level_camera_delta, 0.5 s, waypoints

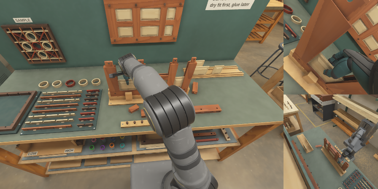R -79 492 539, 2 100 -2, -13 2 99, 11, tips 13 26 105, 20 50 106, 5 49 106. Base. Head -5 48. Camera 1493, 0 74 67, 100 0 0

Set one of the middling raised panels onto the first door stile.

R500505500500500500509t500495500i500505500m500506500 B500500500 E499500
